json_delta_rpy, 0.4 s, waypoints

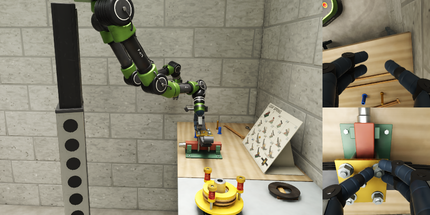R 560 -21 982, 1 4 -100, 24 97 4, 7, tips 0 -11 144, 12 12 146, -12 14 146. L 605 481 1068, -2 -3 -100, 61 79 -3, 25, tips 0 22 146, 12 -21 146, -12 -21 146. Base. Camera -45 -1309 1435, 28 93 -23, 96 -28 1

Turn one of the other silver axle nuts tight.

{"right": {"position": {"x": -0.3, "y": 2.3, "z": -1.3}, "rotation": {"roll": 0.0, "pitch": -0.1, "yaw": -0.1}, "grip": 0.21, "thumb": {"thumb_x": 0.0, "thumb_y": -11.9, "thumb_z": 0.1}, "index": {"index_x": 0.0, "index_y": 9.1, "index_z": -0.1}, "middle": {"middle_x": 0.0, "middle_y": 8.0, "middle_z": 0.0}}, "left": {"position": {"x": -0.6, "y": 0.0, "z": 0.2}, "rotation": {"roll": 0.2, "pitch": 0.1, "yaw": 0.6}, "grip": 0.21, "thumb": {"thumb_x": 0.0, "thumb_y": 0.1, "thumb_z": -0.3}, "index": {"index_x": 0.0, "index_y": 0.1, "index_z": 0.1}, "middle": {"middle_x": 0.0, "middle_y": -0.3, "middle_z": 0.1}}, "base": {"forward": -0.4, "left": -0.6, "turn_left": 0.0}}
